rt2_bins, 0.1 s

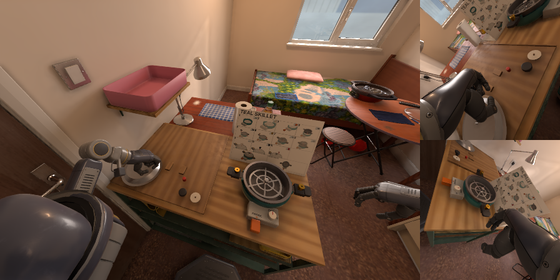R 432 -426 193, 0 0 -100, 53 85 1, 39, tips 15 20 124, 24 74 126, 6 74 125, -10 40 66, -21 38 60. L 377 389 132, 0 -1 -100, -85 53 0, 7, tips 17 -32 106, 18 -63 108, 6 -44 74, -10 -40 66, -21 -39 60. Base. Camera 111 24 674, 69 21 -69, 30 -96 0

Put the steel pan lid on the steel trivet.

0 128 128 128 128 128 128 151 128 128 128 128 128 128 128 128 128 128 128 128 128 128 128 134 142 123 128 128 148 237 128 128 128 128 128 128 128 128 128 128 128 128 128 128 128 128 128 128
